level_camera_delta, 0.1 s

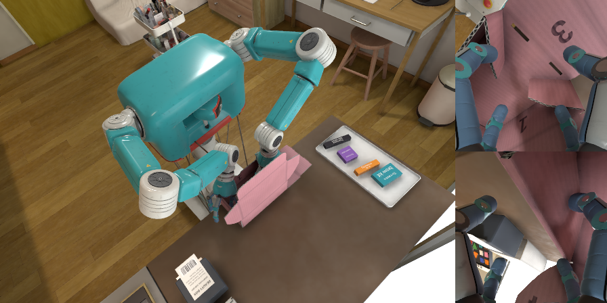R -143 903 352, -14 77 -62, 92 -13 -37, 93, tips 0 -52 123, 55 0 123, 0 54 122, -52 0 123. L 28 902 507, -1 100 -1, 76 1 64, 86, tips 0 50 123, 51 0 122, 0 -49 123, -50 0 123. Base. Camera 1739, -12 82 55, 99 14 0

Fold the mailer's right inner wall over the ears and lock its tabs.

R499514499504496506496t500499500i500500500m500496503r500500500 L502511502501500500499i503500501m500500500r500500500 B500500500
